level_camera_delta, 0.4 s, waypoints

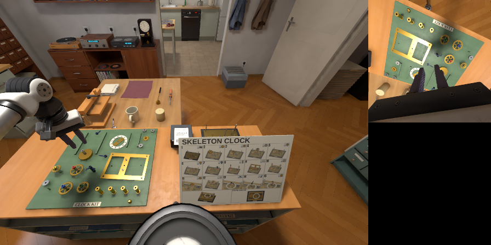R -392 422 313, 1 100 0, -80 1 -59, 25. Base. Camera 661, 0 71 70, 100 0 0

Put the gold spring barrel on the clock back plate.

R391596578500451500500 B500500500
